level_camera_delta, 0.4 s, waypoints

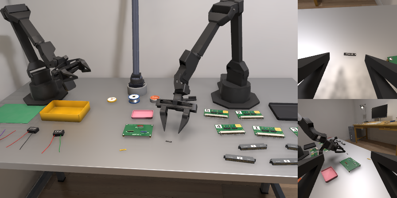R -283 334 909, 80 7 -60, -60 10 -79, 66. L 61 490 720, -24 69 -68, -95 -2 32, 50. Camera 526, -2 45 89, 100 5 0

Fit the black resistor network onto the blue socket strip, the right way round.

R500500500500500500500 L498502499500500500497
